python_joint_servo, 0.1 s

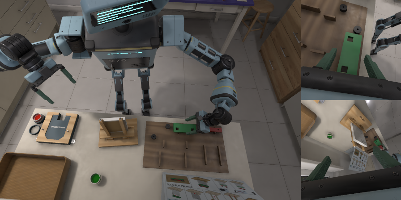R joints 114 71 -43 127 -68 91 -171, 397 -255 387, 34 44 -83, -80 60 -1, 110. L joints 70 64 -50 91 -70 79 -82, 472 324 64, -9 -63 -77, -99 14 0, 73. Torso joints 392. Base. Camera 814 67 973, -51 5 -86, 8 100 1
right.servo_j([1.996, 1.234, -0.759, 2.219, -1.193, 1.583, -2.981])
right.gripper.move(0.110)
left.servo_j([1.230, 1.110, -0.865, 1.595, -1.220, 1.382, -1.434])
left.gripper.move(0.073)
torso.move(0.392)
base.move(0.000, 0.000, 0.000)

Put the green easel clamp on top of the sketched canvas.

right.servo_j([1.996, 1.235, -0.759, 2.219, -1.192, 1.582, -2.981])
left.servo_j([1.199, 1.089, -0.875, 1.561, -1.238, 1.355, -1.474])
